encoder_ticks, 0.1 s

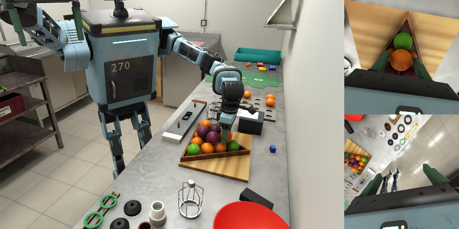R joints -39 147 74 47 109 -113 14, 529 -373 517, 9 0 -100, 0 -100 0, 110. L joints 84 18 -73 54 70 -90 65, 601 180 80, 0 1 -100, 51 -86 -1, 66. Torso joints 504. Base. Camera 1134 -448 608, -73 49 -47, 56 83 0
1608,3717,2891,2585,3289,764,2202,110,3004,2248,1214,2658,2845,1026,2783,66,504,0,0,2048

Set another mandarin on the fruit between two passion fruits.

1608,3717,2891,2585,3289,764,2202,110,3008,2251,1217,2664,2846,1018,2786,66,504,0,0,2048
